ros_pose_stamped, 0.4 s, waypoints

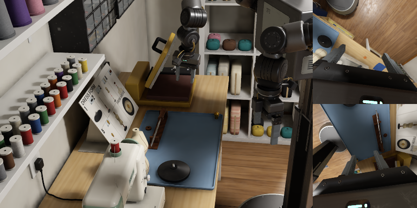R 467 -119 339, 3 -15 -99, 87 -48 10, 52. L 378 472 431, 0 0 -100, 0 100 0, 110. Base. Camera 904 1485 1167, -16 -85 -50, -98 21 -5
right_pose: {position: {x: 0.4669, y: -0.1189, z: 0.3391}, orientation: {x: 0.861, y: 0.502, z: -0.025, w: 0.075}}
right_gripper: {position: 0.0524}
left_pose: {position: {x: 0.3781, y: 0.4716, z: 0.4309}, orientation: {x: 0.000, y: 1.000, z: 0.000, w: 0.000}}
left_gripper: {position: 0.1100}
base: {forward: 0.0000, left: 0.0000, turn_left: 0.000}

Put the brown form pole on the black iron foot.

right_pose: {position: {x: 0.4809, y: -0.1640, z: 0.2851}, orientation: {x: 0.979, y: 0.172, z: -0.012, w: 0.112}}
left_pose: {position: {x: 0.3785, y: 0.4715, z: 0.4309}, orientation: {x: 0.000, y: 1.000, z: 0.000, w: 0.000}}
base: {forward: 0.0002, left: 0.0000, turn_left: 0.000}
